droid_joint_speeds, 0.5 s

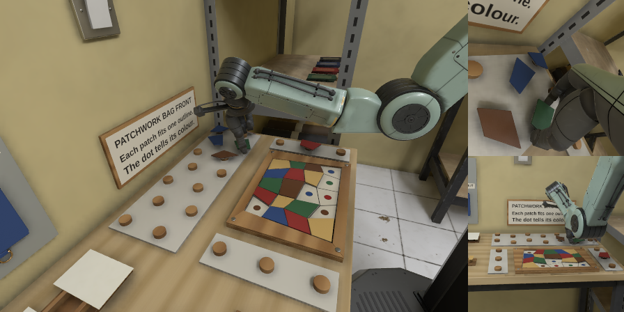R joints 15 26 79 -40 -98 59, 592 -273 14, -19 -3 -98, 7 -100 2, 33, tips 19 20 149, 19 92 150, 8 53 89, -13 49 79. Torso joints 690. Base. Camera 606 403 384, 2 -85 -53, -100 1 -4

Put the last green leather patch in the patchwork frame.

[0.00, 0.01, 0.07, -0.01, -0.06, -0.05, 0.85, 0.002, 0.017, -0.003, 0.002, -0.016, -0.003, 0.000, 0.000, -0.013, 0.000, 0.000, -0.010, 0.000, 0.000, 0.000, 0.000]
